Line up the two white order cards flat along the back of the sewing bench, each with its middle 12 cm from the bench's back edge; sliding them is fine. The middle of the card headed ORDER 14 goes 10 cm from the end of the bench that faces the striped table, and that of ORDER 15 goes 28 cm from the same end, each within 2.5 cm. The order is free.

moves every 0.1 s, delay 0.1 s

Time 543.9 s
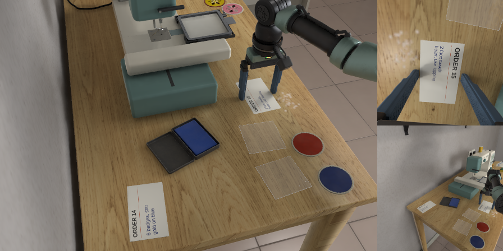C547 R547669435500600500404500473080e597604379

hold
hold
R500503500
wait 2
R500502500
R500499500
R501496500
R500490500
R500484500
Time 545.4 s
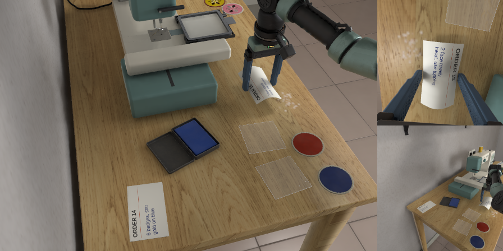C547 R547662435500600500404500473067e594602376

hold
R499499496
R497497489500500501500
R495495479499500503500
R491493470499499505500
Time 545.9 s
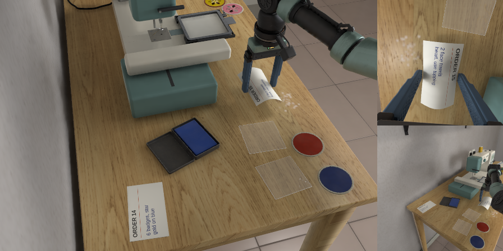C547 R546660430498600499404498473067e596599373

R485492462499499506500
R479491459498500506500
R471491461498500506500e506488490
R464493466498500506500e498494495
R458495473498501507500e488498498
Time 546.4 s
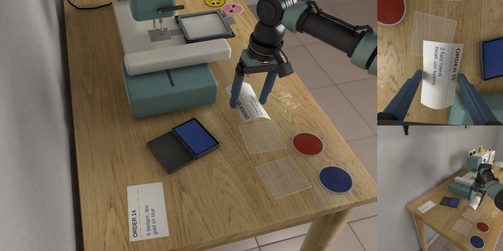C547 R534656411488599497405487472067e601591366

R453496480498501507500
R451496485498501507500
R450497489497501507500
R450499490497501507500
R450500491498501506500
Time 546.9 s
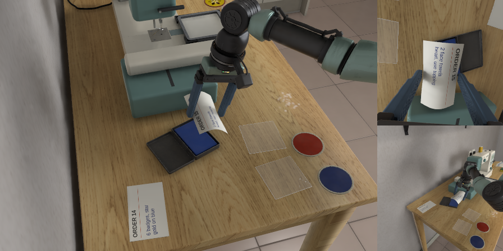C547 R505654401474596493407473475067e586592367

R450501490499501502500
R450502490500501498500
R449502491501500497500
R450503492502500496500
R452507491501500496500
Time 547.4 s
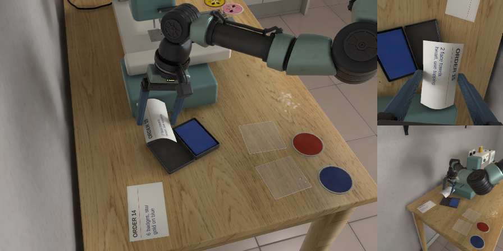C547 R479655396477597494406476476067e567589371

R457512492501500496500
R472520495501500497500
R487526497500500498500
R497523499500500499500
R499514500500500500513
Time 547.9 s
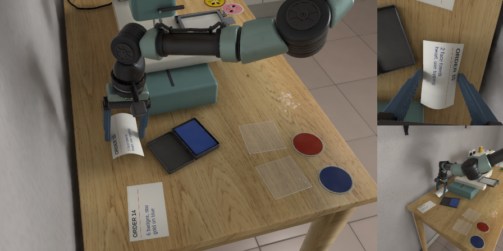C547 R464664394483599496405483475067e547584383

R500507500
hold
hold
R500500499
hold
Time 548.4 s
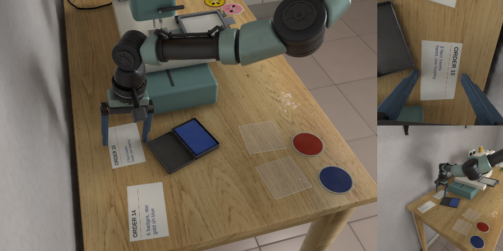C547 R464667394483598496405483475080e546585385

hold
hold
R500496500
R500491500
R501483500
R503475501e505492487
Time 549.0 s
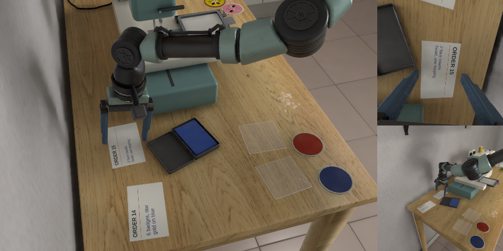C547 R464663393483598496405483475080e547584383

R509470503499500504500e516495479
R517468505498500508500
R520473505497500509500
R519480506498500508500
R514487505499500506500
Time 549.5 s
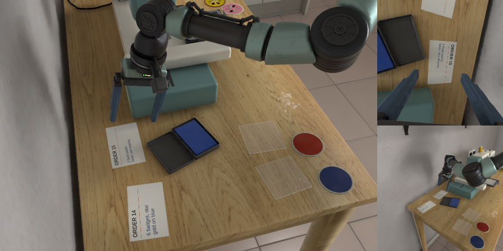C547 R472648396470595492408469476080e561585372

R509493503499500504500
R504497501
hold
hold
hold
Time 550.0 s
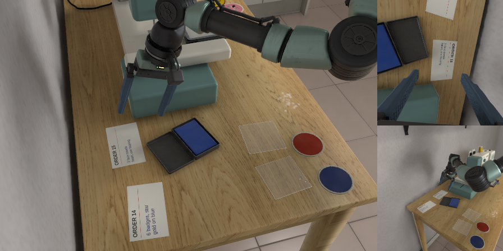C547 R475646396467594491409466476080e564586371

hold
hold
hold
hold
hold
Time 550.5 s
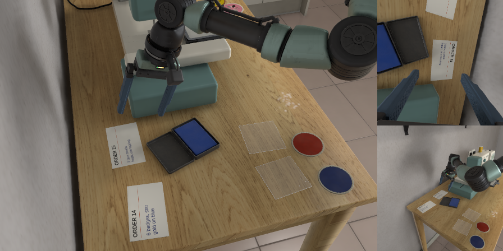C547 R474646396467594491409466476080e564586371

hold
hold
hold
hold
hold
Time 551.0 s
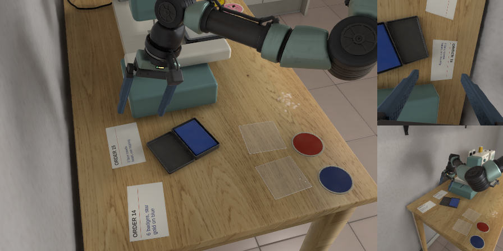C547 R474646396467594491409466476080e564586371

done
